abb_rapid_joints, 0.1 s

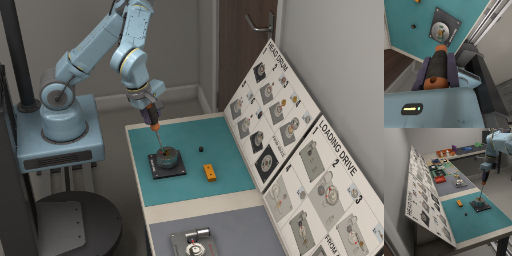R joints 4 43 -94 103 25 101 95, 304 -390 997, 21 -7 -98, -79 -60 -13, 31. Torso joints 382. Base. Camera 117 -1781 2006, 18 78 -60, 97 -23 -2
MoveAbsJ [4.4,43.3,-94.3,102.6,24.7,100.7,94.8], vmax, fine, tool0;
g_MoveTo 31.0;
Set_torso [381.8];
Set_base [0.0,0.0,0.0];

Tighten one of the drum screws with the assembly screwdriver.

MoveAbsJ [3.9,44.5,-91.4,99.3,21.7,98.4,90.9], vmax, fine, tool0;
g_MoveTo 0.2;
Set_torso [380.5];
Set_base [-0.1,-0.1,0.0];
